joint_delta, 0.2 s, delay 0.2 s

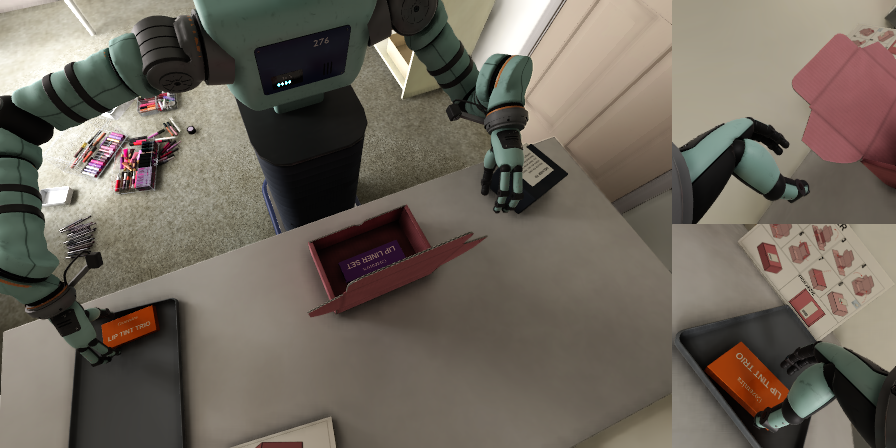R joints -8 79 15 98 94 -58 18, 453 -537 836, 0 0 -100, 100 3 0, 63, tips 13 2 105, 18 77 105, 3 78 105. L joints 32 40 5 136 66 -91 47, 515 212 1001, 51 -19 -84, -79 29 -54, 48, tips 13 -9 104, 18 -70 106, 3 -70 105. Torso joints 178. Base. Camera 656 -141 1473, -38 15 -91, 36 93 0

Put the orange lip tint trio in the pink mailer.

R510490489478503505474501t500500500i500500500m500501500 L500500500500500500500501t500500500i500500500m500501500
